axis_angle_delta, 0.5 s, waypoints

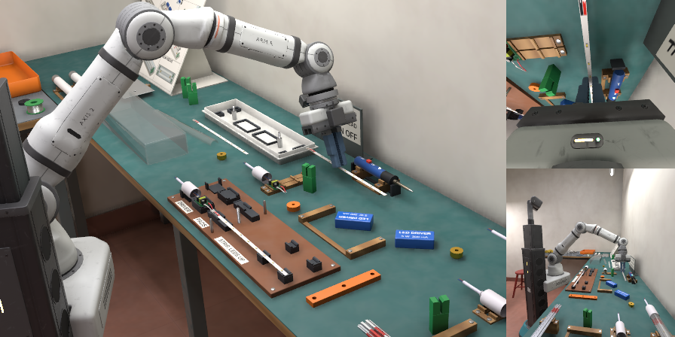R 183 -637 48, -35 -17 -92, 45 -89 -1, 6. Base. Camera -1293 -430 761, 90 -1 -43, -5 -100 -8

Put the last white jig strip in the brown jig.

position: -5.5 4.5 6.4; rotation: -0.99 0.15 -0.06 0.3; gripper: 0.0
base: 0.0 0.0 0.0
